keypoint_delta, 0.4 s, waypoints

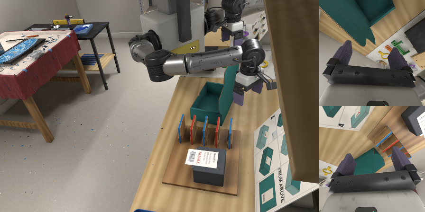R 259 586 774, 0 100 0, -80 0 -60, 94. L 267 518 1096, 0 100 0, -29 0 96, 94. Base. Camera 1688, -8 61 79, 99 12 0

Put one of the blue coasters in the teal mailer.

R441477511433500491570500509 L500500500499499499500500499 B500500500
